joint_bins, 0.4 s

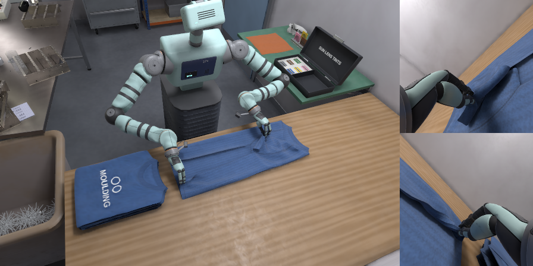R joints 43 58 -41 109 19 -63 88, 620 -248 30, 50 0 -87, 87 0 50, 0, tips 13 34 105, 19 43 106, 3 41 105. L joints 46 57 -52 132 37 -122 129, 511 226 51, 44 16 -88, -83 -30 -47, 0, tips 12 -33 105, 18 -44 106, 3 -41 106. Torso joints 175. Base. Camera 1154 -393 985, -61 25 -75, 34 94 3

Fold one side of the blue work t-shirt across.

127 128 128 128 128 128 128 0 128 128 128 128 128 128 128 128 128 128 128 128 127 127 129 128 0 128 128 128 128 128 128 128 128 128 128 128 128 128
